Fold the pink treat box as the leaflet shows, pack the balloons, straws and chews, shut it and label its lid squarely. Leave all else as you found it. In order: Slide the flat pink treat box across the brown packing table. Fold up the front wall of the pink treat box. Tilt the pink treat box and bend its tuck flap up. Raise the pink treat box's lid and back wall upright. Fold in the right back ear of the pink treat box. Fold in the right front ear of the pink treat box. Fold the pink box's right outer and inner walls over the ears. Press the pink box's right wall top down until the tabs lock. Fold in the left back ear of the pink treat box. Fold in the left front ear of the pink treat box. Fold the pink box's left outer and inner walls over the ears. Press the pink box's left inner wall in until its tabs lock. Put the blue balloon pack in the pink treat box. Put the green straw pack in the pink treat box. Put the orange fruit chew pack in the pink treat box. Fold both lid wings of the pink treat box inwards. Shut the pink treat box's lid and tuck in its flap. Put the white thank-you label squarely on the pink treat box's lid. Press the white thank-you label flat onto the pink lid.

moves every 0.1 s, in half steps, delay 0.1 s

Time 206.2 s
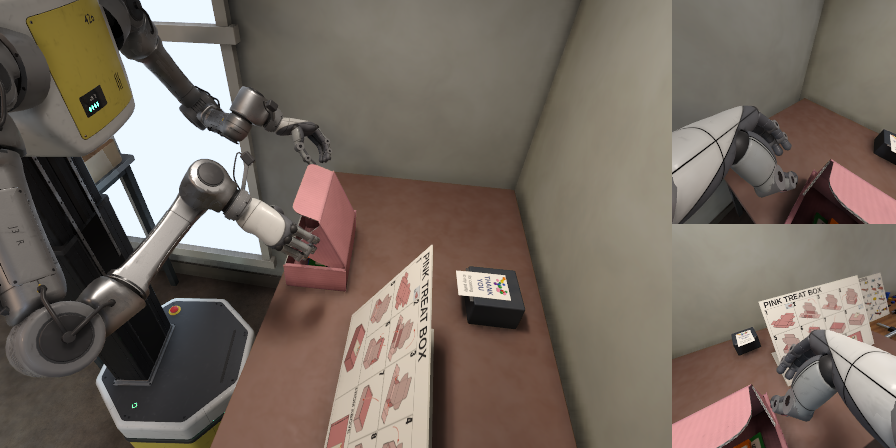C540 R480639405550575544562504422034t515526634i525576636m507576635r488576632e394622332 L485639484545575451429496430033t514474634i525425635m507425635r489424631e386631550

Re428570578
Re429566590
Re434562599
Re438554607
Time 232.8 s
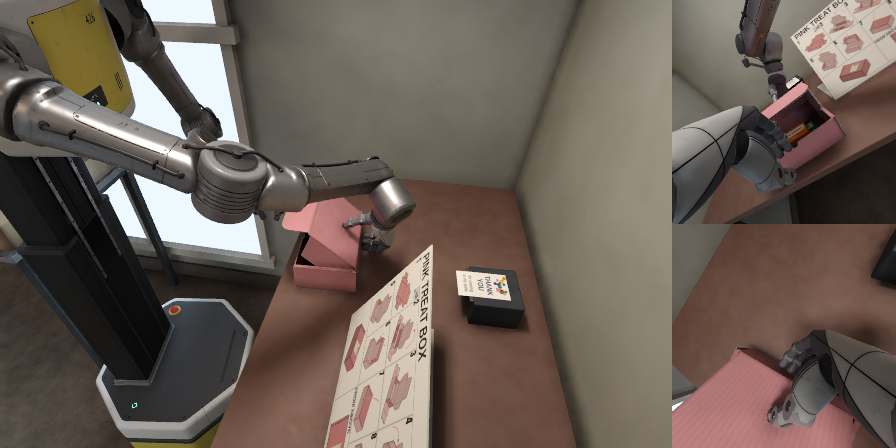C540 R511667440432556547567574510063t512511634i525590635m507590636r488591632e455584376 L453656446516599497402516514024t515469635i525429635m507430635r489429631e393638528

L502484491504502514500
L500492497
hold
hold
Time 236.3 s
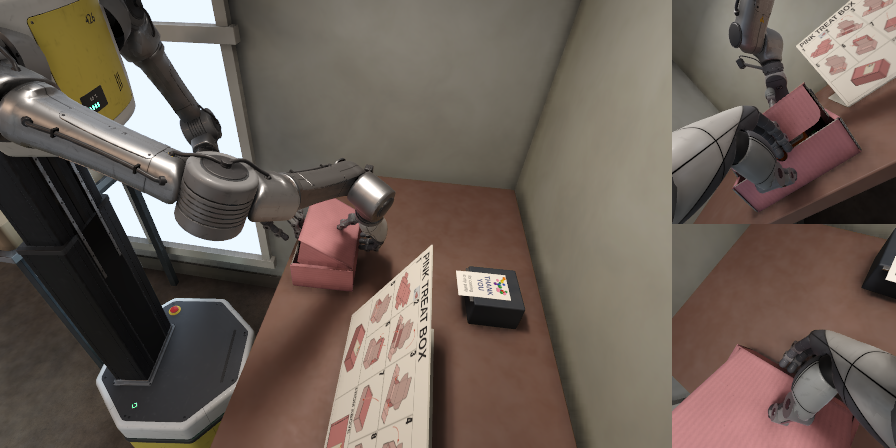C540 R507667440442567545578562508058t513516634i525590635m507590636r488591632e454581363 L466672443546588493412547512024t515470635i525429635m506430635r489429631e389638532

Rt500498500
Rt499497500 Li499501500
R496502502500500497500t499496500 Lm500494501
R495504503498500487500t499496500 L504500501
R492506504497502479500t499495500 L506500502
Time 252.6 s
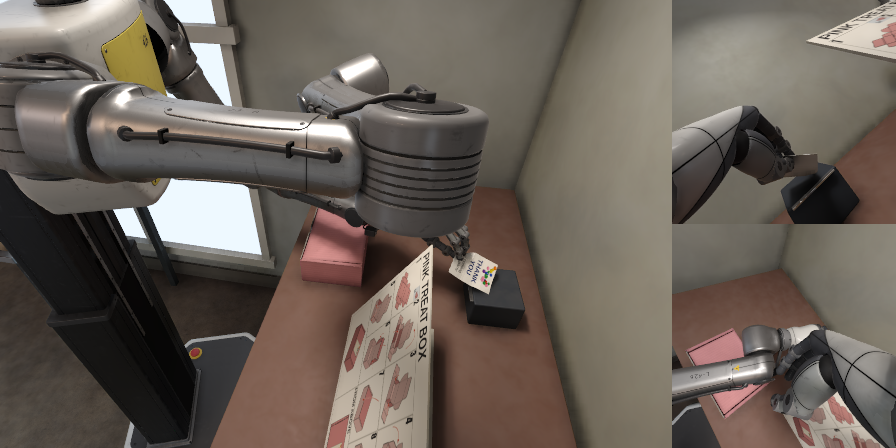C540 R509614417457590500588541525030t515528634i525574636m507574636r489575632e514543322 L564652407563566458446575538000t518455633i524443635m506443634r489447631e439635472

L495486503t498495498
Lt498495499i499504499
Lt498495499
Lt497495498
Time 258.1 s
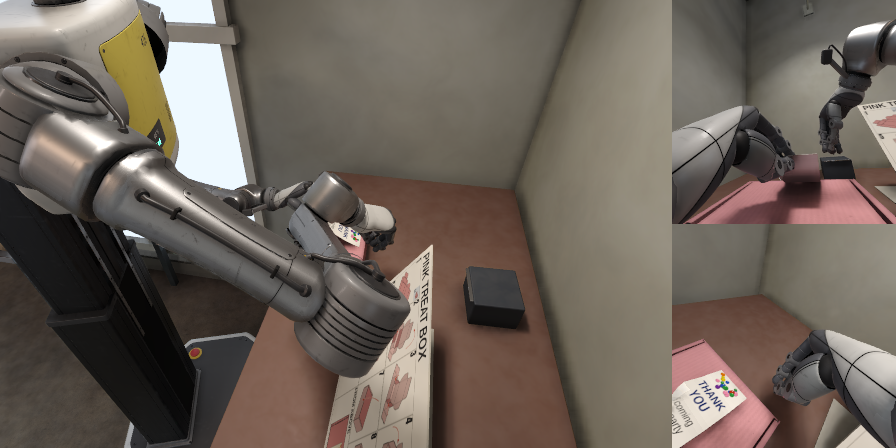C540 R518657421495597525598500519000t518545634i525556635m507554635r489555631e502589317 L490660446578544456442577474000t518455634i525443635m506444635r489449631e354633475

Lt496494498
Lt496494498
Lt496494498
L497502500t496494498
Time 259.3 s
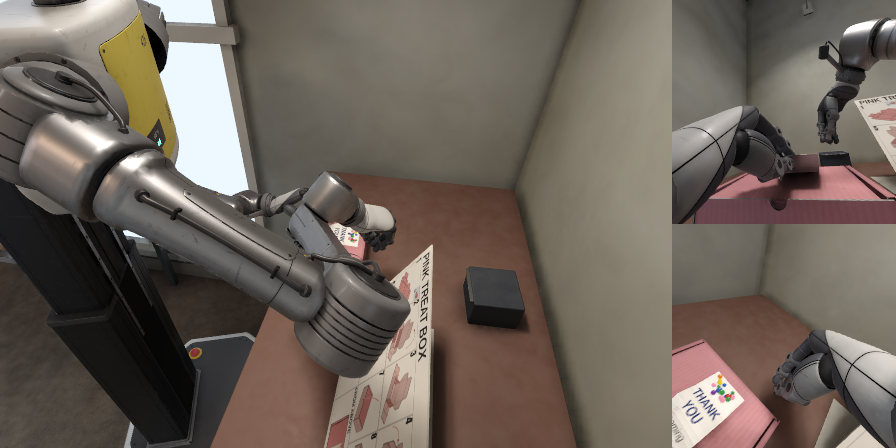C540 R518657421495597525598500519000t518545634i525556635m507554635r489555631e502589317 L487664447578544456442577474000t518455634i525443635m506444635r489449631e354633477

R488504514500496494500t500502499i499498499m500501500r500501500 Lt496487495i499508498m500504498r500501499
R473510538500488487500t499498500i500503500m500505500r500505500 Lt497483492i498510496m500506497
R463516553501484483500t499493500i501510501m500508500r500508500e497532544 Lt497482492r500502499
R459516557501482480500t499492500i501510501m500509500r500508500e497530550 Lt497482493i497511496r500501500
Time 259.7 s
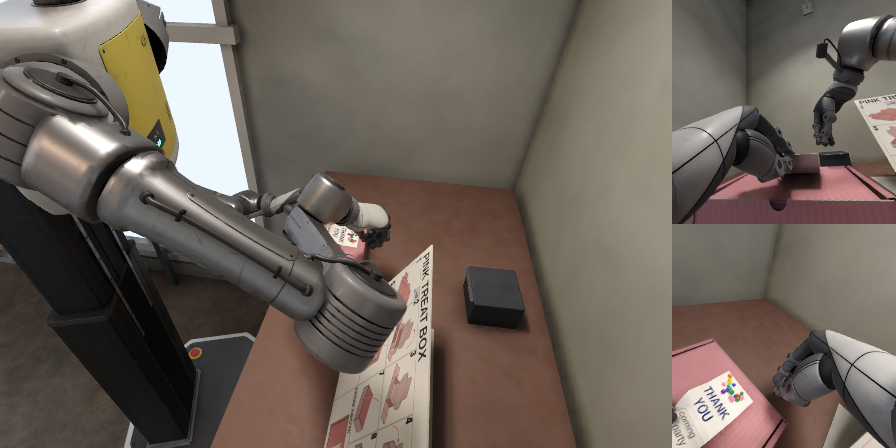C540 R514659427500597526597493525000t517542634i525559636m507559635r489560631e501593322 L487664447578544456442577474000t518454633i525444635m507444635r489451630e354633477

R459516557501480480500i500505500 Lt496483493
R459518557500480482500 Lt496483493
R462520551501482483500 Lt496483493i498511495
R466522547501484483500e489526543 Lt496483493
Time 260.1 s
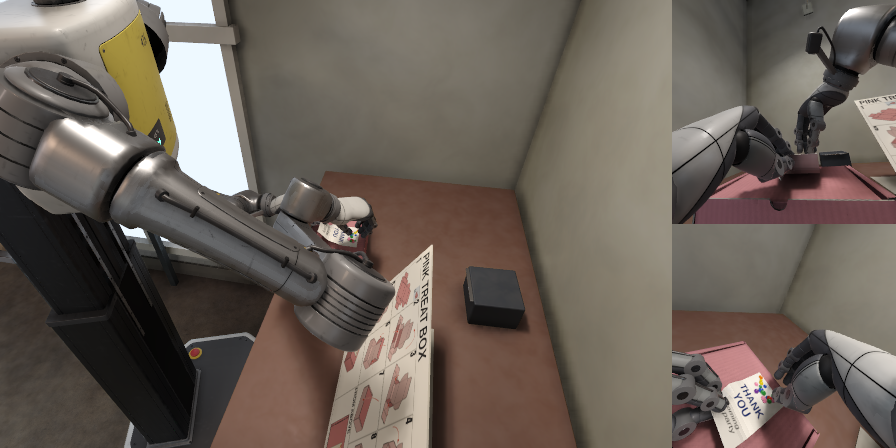C540 R506663439510596526590480538011t516537634i525564636m507565635r489565631e499600332 L487664447578544456442577474000t518454633i524444636m507444635r489451630e354633477

R476522532502490488500e493518533 Lt496483493
R487524515 Lt496484493
R496526502 Lt498492497i499505498m499503499
R500526497 Lt500501500i500500501m500499500
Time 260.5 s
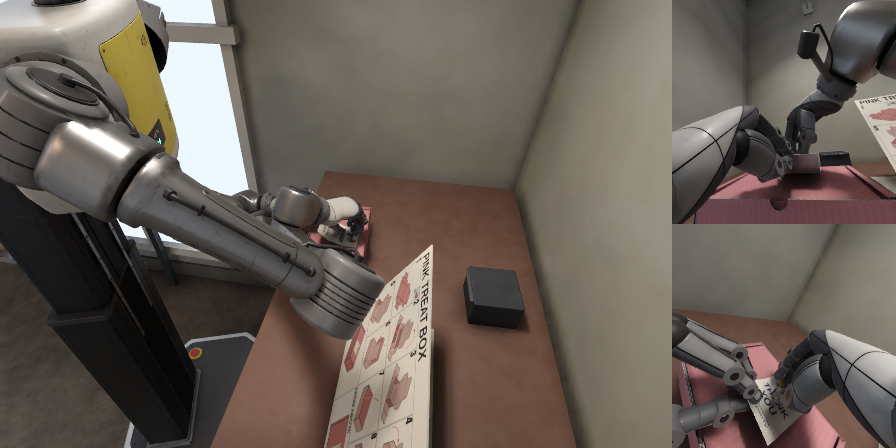C540 R504668443513595528588476542010t517538634i525564636m507565635r489565631e497603336 L487664447578544456442577474000t518454633i525443635m507445635r489451630e354633477

R500522497 Li500499500r500499500
Rt499495502 Li500500499
R498510499t498491503 Lt500500499i500499499m500498500r500498500
Rt498490504 Lt500500499i500496500m500498500r500498500
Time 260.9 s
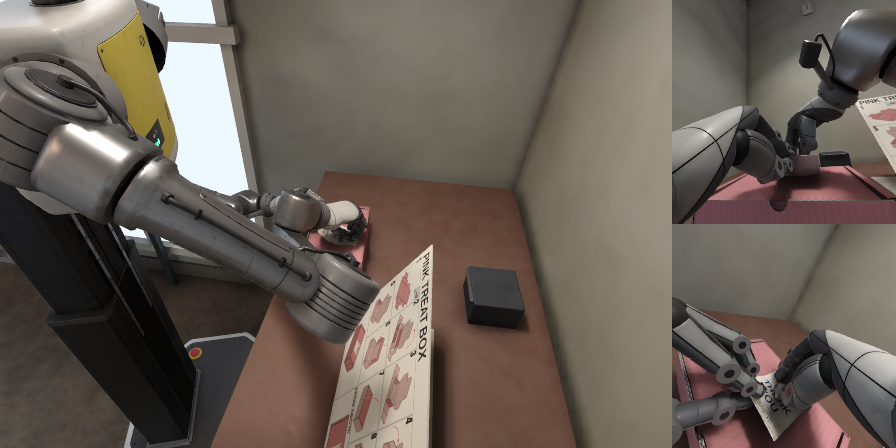C540 R503669443513595528588475542005t518544632i525564636m507565635r489565631e496604336 L487664447578544456442577474000t517457634i524444636m507443635r489450630e354633477

Rt498488504 L498500499t500503499i500491498m500494500r500493500
Rt497486504 Lt499508500i501485498m500491500r500486501
Rt497485504 L494498500t498510500i501489498r500490500
Rt497483504 L493498499t498510501i500496500r500490501
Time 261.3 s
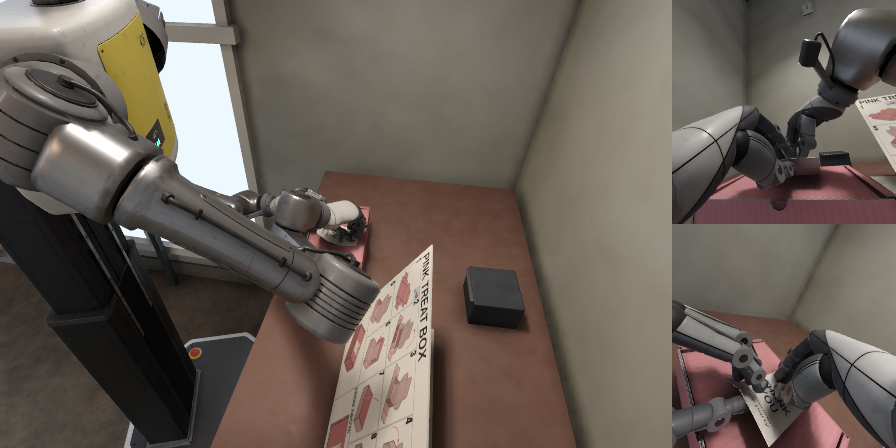C540 R504669443513595528588475542005t517543633i525564636m507565635r489565631e496604336 L487664447578544456442577474014t516464633i525432634m507434635r489438631e354633477

Rt497482504 L493498499t499507501i500501501
Rt497482503 L493498499
Rt497481503 L493498499
Rt496480503
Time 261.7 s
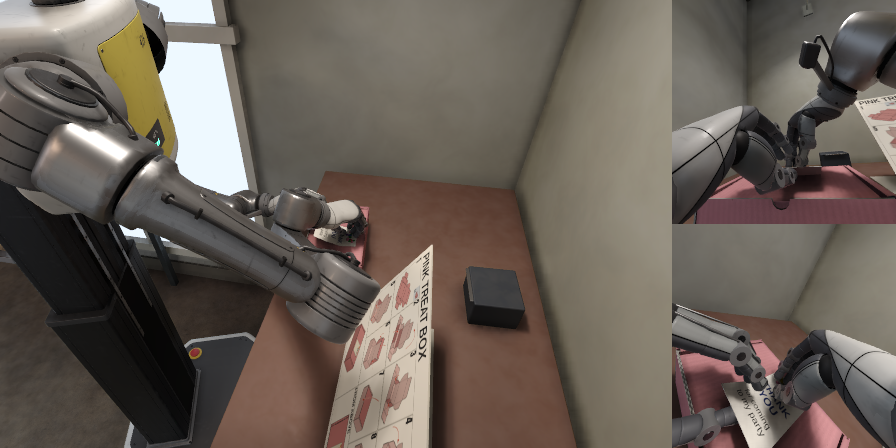C540 R504669443513595528588475542008t517541633i525564636m507565635r489565631e496604336 L486664447578544456442577474021t515471634i525433635m507433635r489433631e353632477

Rt496480503 Lt500499500
L496500499t500498500
Rt496480503 L494500500t500497500
Rt496479503 Lt500497500
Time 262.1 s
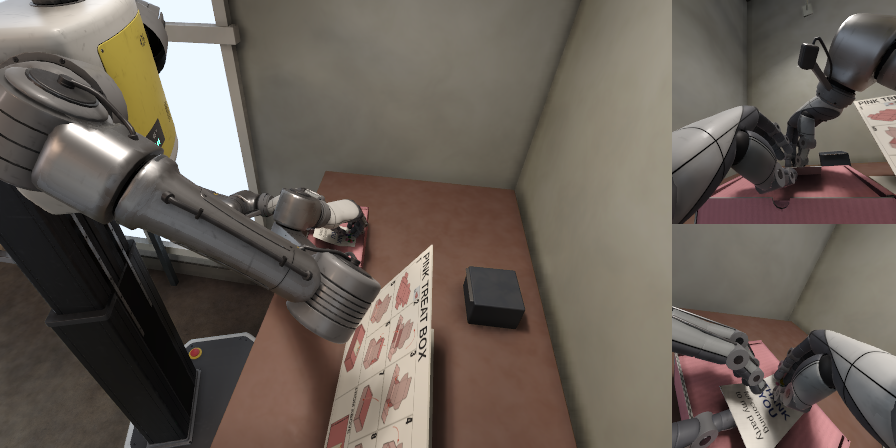C540 R504669443513595528588475542009t517539633i525564636m507565635r489565631e497604336 L485664447578544456442577474020t515470635i525433635m507433635r489433631e352632477

L496498502t500497500
Rt496479503 Lt500497500
Rt496478504 L496498502
Lt501497499
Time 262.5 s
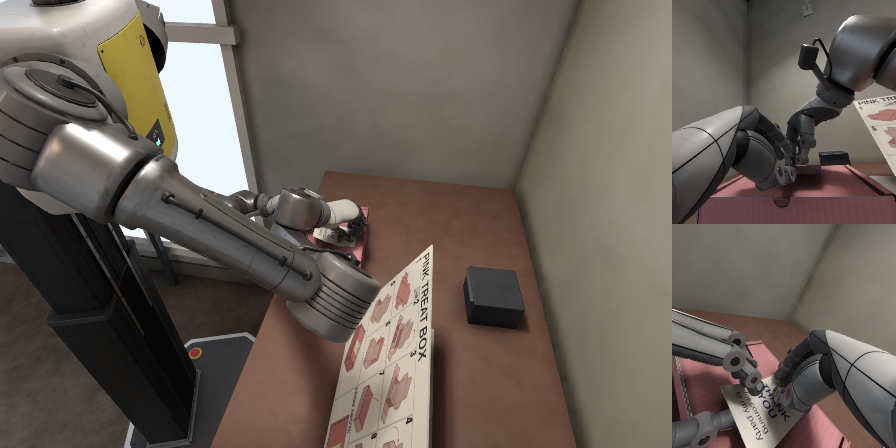C540 R504668443513595528588475542010t517538634i525564636m507565635r489565631e497604336 L485664447578544456442577474018t515468635i525433635m507433635r489433631e352632478

Rt496478503 L496498502
hold
Rt496478502 L496498502
hold
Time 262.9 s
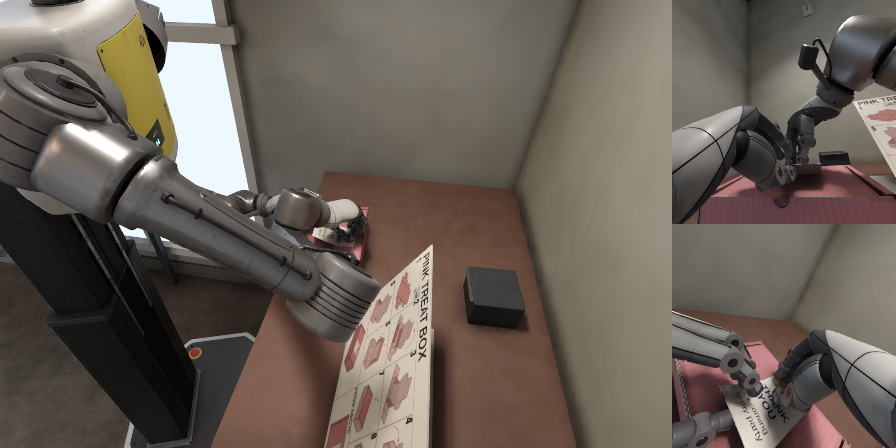C540 R504668444513595528588476542011t516537634i525564636m507565635r489565631e497604336 L484664447578544456442577474017t516467634i525433635m507433635r489433631e352632478

L494498500
hold
hold
L496498502
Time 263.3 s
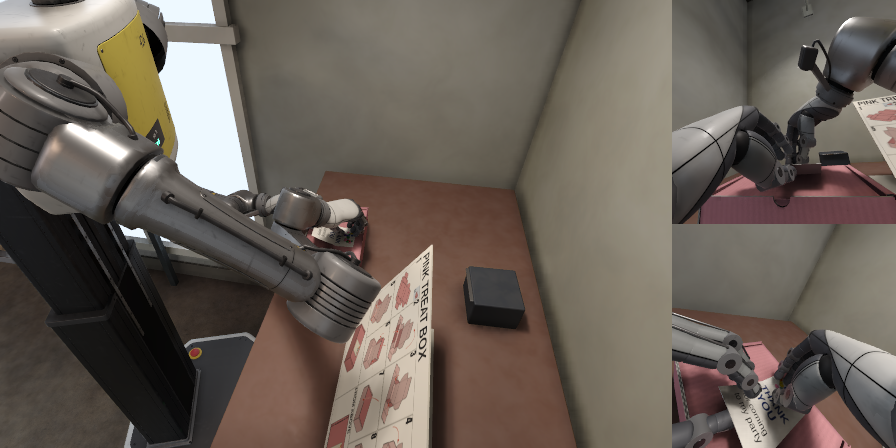C540 R503668444513595528588476542013t516536634i525564636m507565635r489565631e497604336 L484664447578544456442577474017t516466634i525433635m507433635r489433631e351631478

hold
Rt497481503
hold
hold
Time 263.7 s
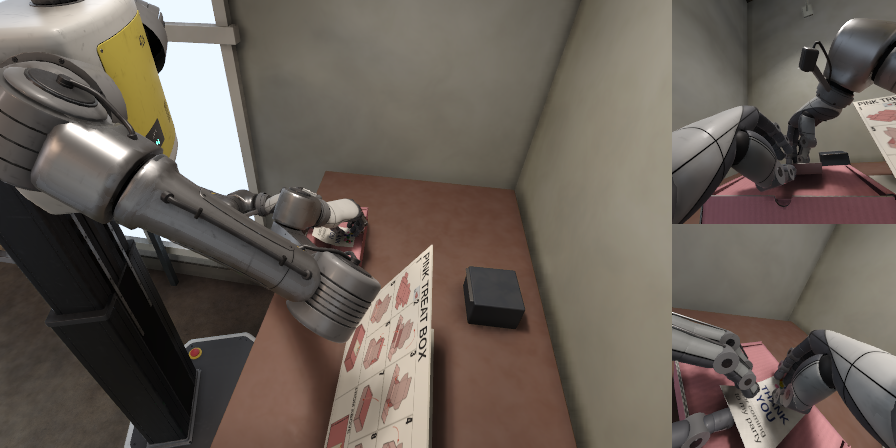C540 R503668444513595528588476542012t516536634i525564636m507565635r489565631e497604336 L483664447578544456442577474016t516465634i525433635m507433635r489433631e351631478

hold
Rt497482502
hold
L498498499
L496498499
Rt497483503
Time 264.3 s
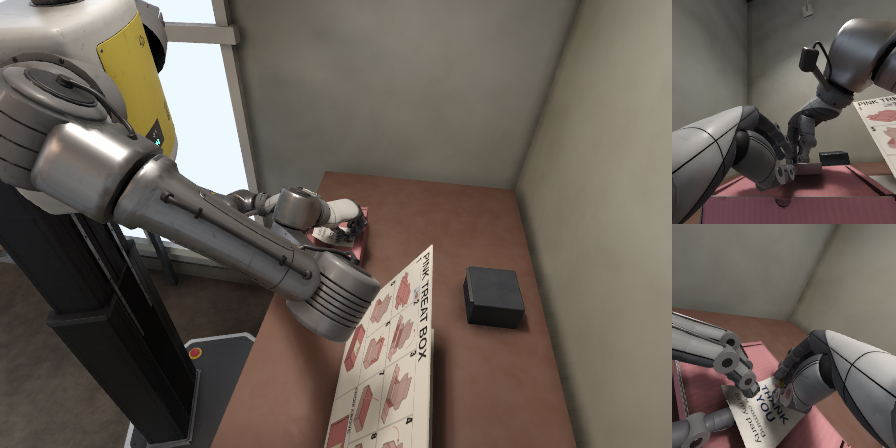C540 R503668444513595528588476542012t516536634i525564636m507565635r489565631e497604336 L483664447578544456442577474016t516465634i525433635m507433635r489433631e351631478

L497500500
L497500500e501498511
Rt497483502 L497500500e501498511
L497500500e499498504
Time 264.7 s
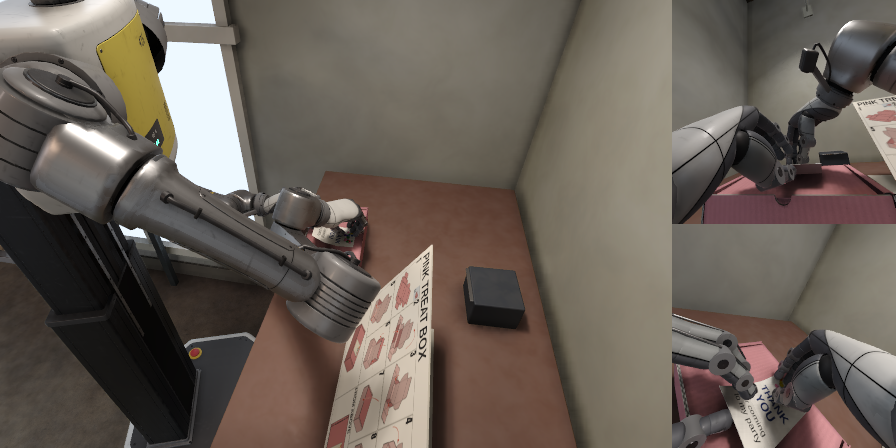C540 R503668443513595528588476542012t516536635i525564636m507565635r489565631e497604336 L483664447578544456442577474016t516465634i525433635m507433635r489433631e351631480

L497500500
Rt497484502 L497498500
L497498500
L497500500
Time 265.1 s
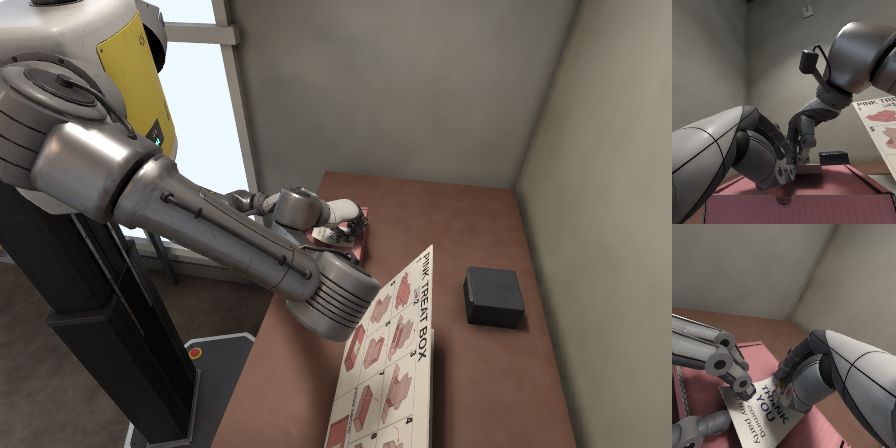C540 R503668443513595528588476542012t516536634i525564636m507565635r489565631e497604336 L482664448578544456442577474016t516465634i525433635m507433635r489433631e350630479

L496500499
L496500499
Rt497485503
hold
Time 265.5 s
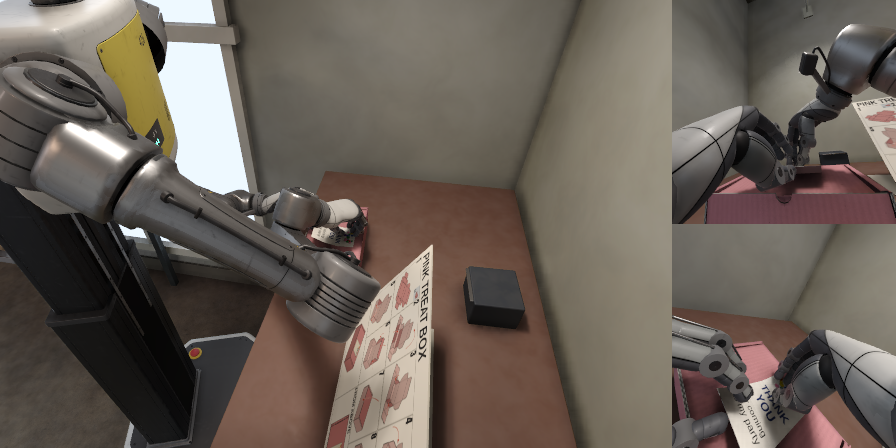C540 R503668443513595528588476542012t516536634i525564636m507565635r489565631e497604336 L481664447578544456442577474016t516465634i525433635m507433635r489433631e350630480

hold
hold
L499500502
L496500502
hold
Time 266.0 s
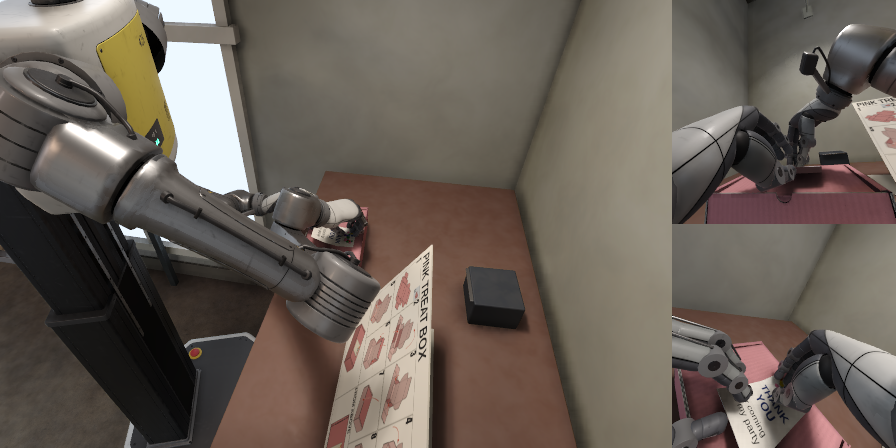C540 R503668443513595528588476542012t516537634i525564636m507565635r489565631e497604336 L481664448578544456442577474016t516465634i525433635m507433635r489433631e349630480

L497498500
Rt497485502 L497498500
hold
L498500499
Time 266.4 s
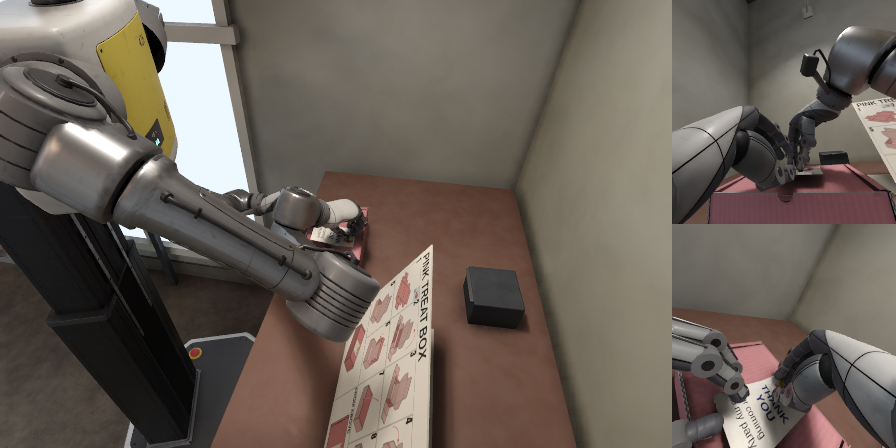C540 R503668443513595528588476542012t516537634i525564636m507565635r489565631e497604336 L480664448578544456442577474016t516465634i525433635m507433635r489433631e349629480

L496500499
hold
L497500500
L497500500
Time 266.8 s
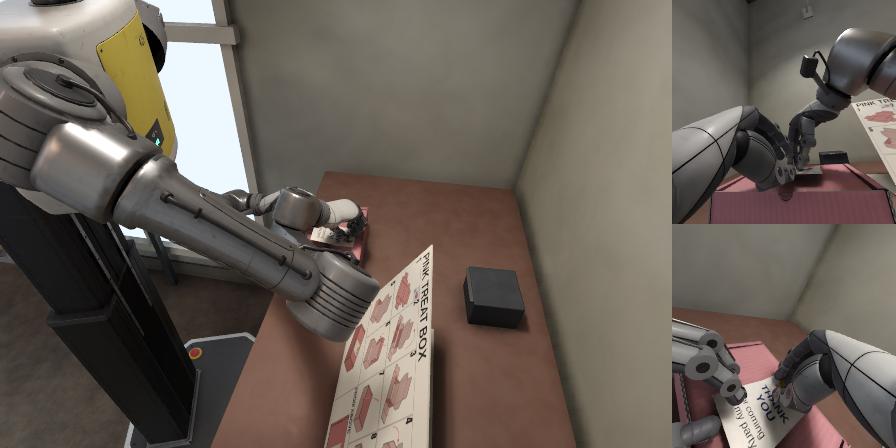C540 R503668443513595528588476542012t516537634i525564636m507565635r489565631e497604336 L480664448578544456442577474016t516465634i525433635m507433635r489433631e348629480

L494500500
L489498501
Rt497486502 L487498502
L487500502
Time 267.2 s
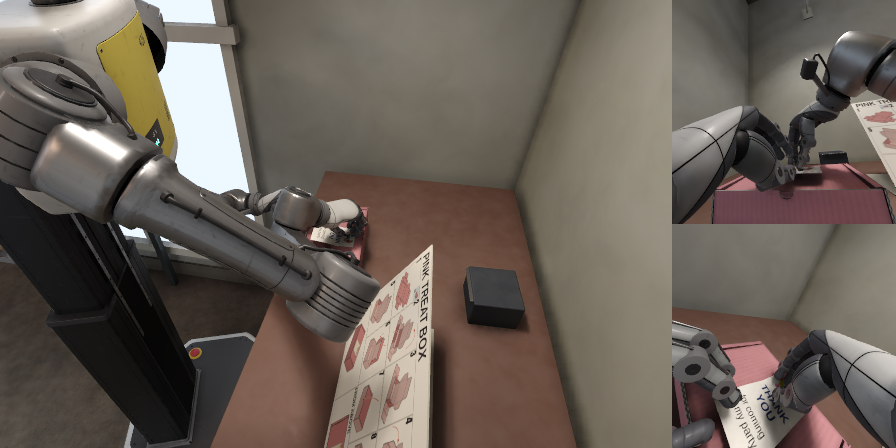C540 R503668443513595528588476542012t516537634i525564636m507565635r489565631e497604336 L478664448578544456442577474016t516465634i525433635m507433635r489433631e347628481

L489500501
L492500501
hold
hold
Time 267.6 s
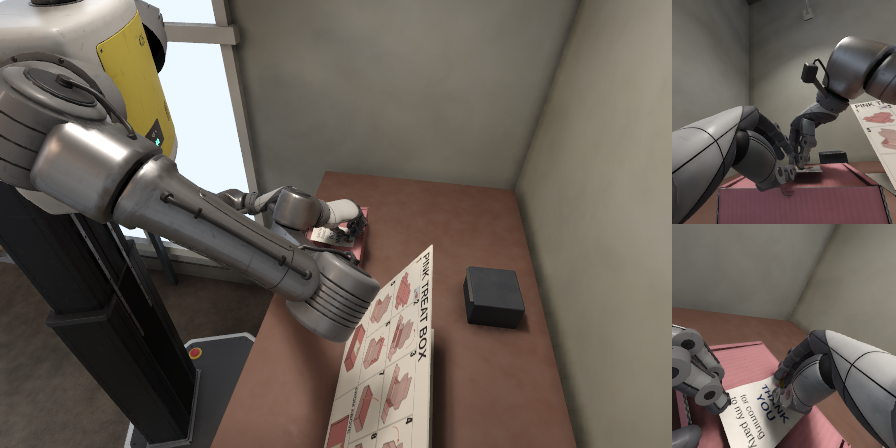C540 R503668443513595528588476542011t516537634i525564636m507565635r489565631e497604336 L476664449578544456442577474016t516465634i525433635m507433635r489433631e346627481

Rt497486503
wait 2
L484498510
Rt497486503 L472494524t499503500i500498500m500497500r500497500
L477490536t499507500i500494500m500494500r500494500
R500514497498500499500 L494486545t498509500i500491500m500491500r500491500
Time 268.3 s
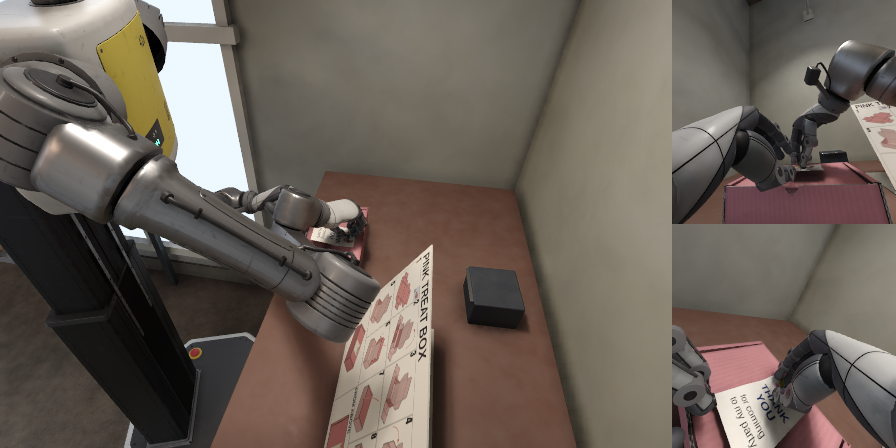C540 R503668443513595528588476542011t516537634i525564636m507565635r489565631e497604336 L473663452578544456442577474019t516467634i525432635m507431635r489431631e343624485

R497500497497500500500 L505484546t499509500i500491500m500491500r500491500
R488484498496498502500e510488506 L508484543
R469480500489498507500e514484520 L506484539
R446480504481496510500t500499500e513486534 L505484538
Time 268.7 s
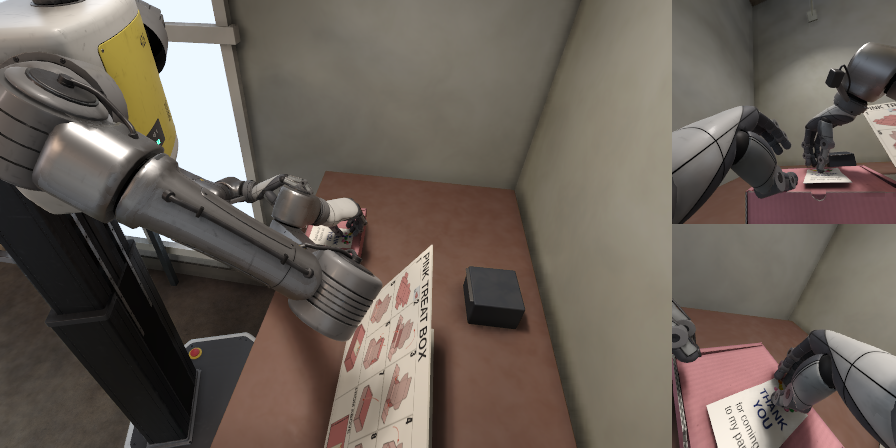C540 R502667443512596525587478543023t514526637i525564636m507565635r489565631e498602338 L474660461578544456442577474038t514476634i525422635m507422635r489421631e343622491

R434482507476496513500t502509498e511488546 L503484539
R437486507476496513500t502511498e508490549 L503486539
R452498504481498510500t502509498e503496539 L505486538
R469510503488498508500 L506486536
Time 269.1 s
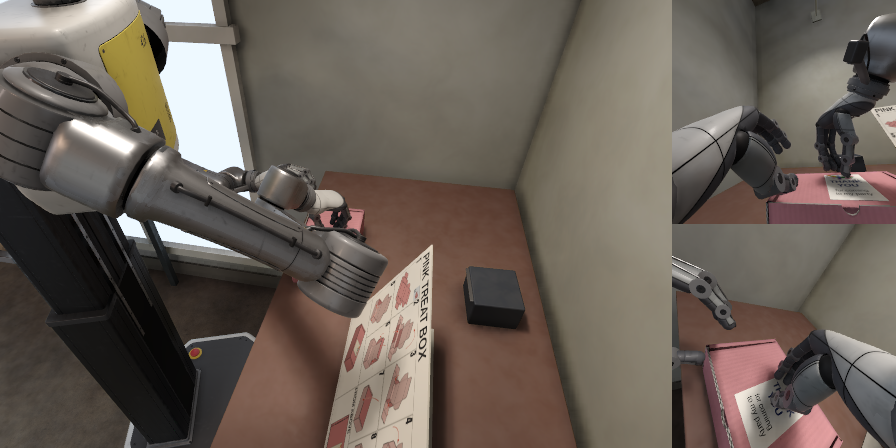C540 R489664444503599510588493548015t516533635i525564636m507565635r489565631e500601347 L475657469578544456442577474039t514477634i525422635m507421635r489421631e343620497

R484520500 L503490521
R494522498 L500496506
R498524496
R498524496
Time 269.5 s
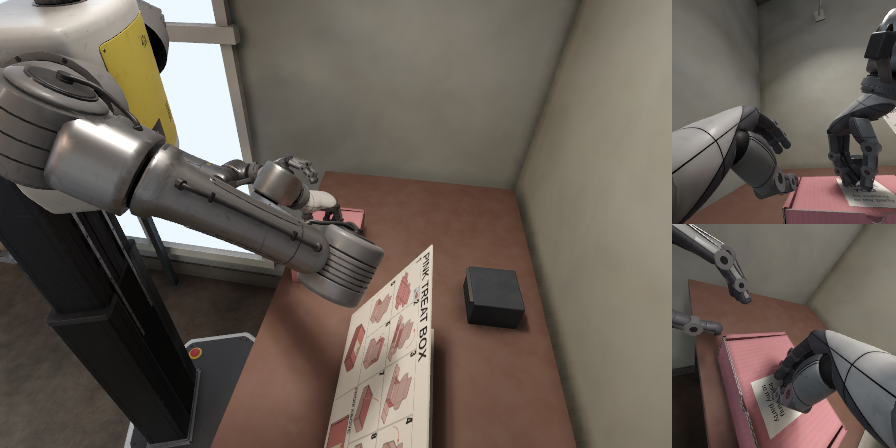C540 R487668444500600506588497548012t516536634i525564636m507565635r489565631e498603348 L476656474578544456442577474039t514477634i525422635m507421635r489421631e344619499

R498516499
R500508497
R508496496m500500501
R522484495e515480494
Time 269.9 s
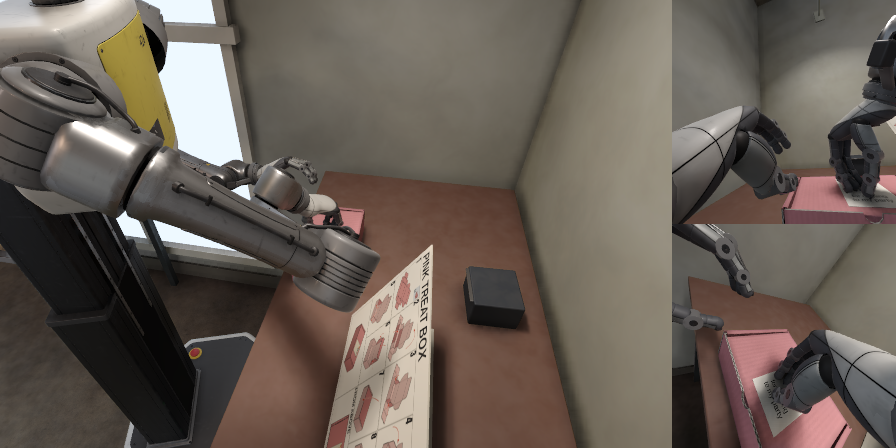C540 R487669444500600507587497548011t516537634i525564636m507565634r489565631e498603348 L475656473578544456442577474039t514477634i525422635m507421635r489421631e344619499

R542480491e520470488
R556486487e521468481
R556496487
R546504489
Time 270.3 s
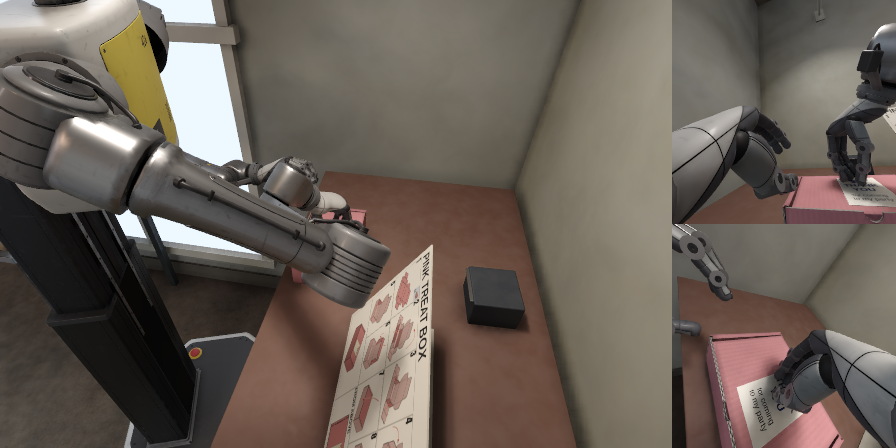C540 R496667443500600506587497548012t516537634i525564636m507565636r489565631e502597344 L476656474578544456442577474039t514477634i525422635m507421635r489421631e344619499

R526514494
R508520496
R498516499
R495508496t500498500i500502500m500503501r500502500
